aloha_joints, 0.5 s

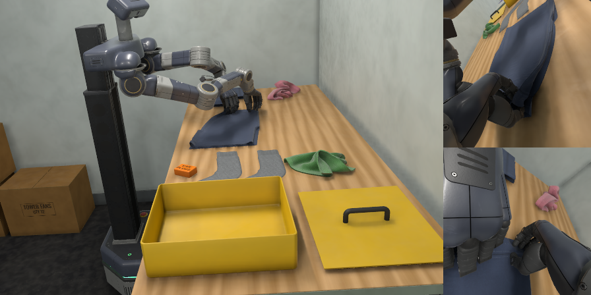R joints -14 74 -67 42 73 -57 -18, 560 202 18, 0 0 -100, 38 93 0, 16, tips 16 36 121, 21 65 124, 4 69 124, -12 70 121, -28 72 109. L joints -26 95 111 100 -66 -101 -143, 442 210 17, 2 -5 -100, -37 93 -6, 18, tips 16 -36 121, 21 -67 124, 4 -71 124, -13 -70 122, -28 -72 109. Torso joints 476. Base. Camera 483 -1810 639, -4 93 -38, 100 1 -8
[-0.462, 1.656, 1.937, 1.738, -1.160, -1.754, -2.496, 0.19, 0.016, -0.036, 0.121, 0.021, -0.067, 0.124, 0.004, -0.071, 0.124, -0.013, -0.070, 0.122, -0.028, -0.072, 0.109, -0.251, 1.284, -1.169, 0.740, 1.269, -0.994, -0.312, 0.16, 0.016, 0.036, 0.121, 0.021, 0.065, 0.124, 0.004, 0.069, 0.124, -0.012, 0.070, 0.121, -0.028, 0.072, 0.109, 0.476, 0.000, 0.000, 0.000]

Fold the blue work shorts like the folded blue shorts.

[-0.477, 1.657, 1.939, 1.738, -1.156, -1.744, -2.484, 0.00, 0.017, -0.052, 0.117, 0.021, -0.053, 0.121, 0.004, -0.059, 0.122, -0.013, -0.061, 0.122, -0.028, -0.063, 0.109, -0.230, 1.274, -1.172, 0.770, 1.261, -0.996, -0.303, 0.00, 0.017, 0.046, 0.119, 0.020, 0.055, 0.122, 0.004, 0.061, 0.124, -0.012, 0.060, 0.122, -0.027, 0.062, 0.109, 0.476, 0.000, 0.000, 0.000]
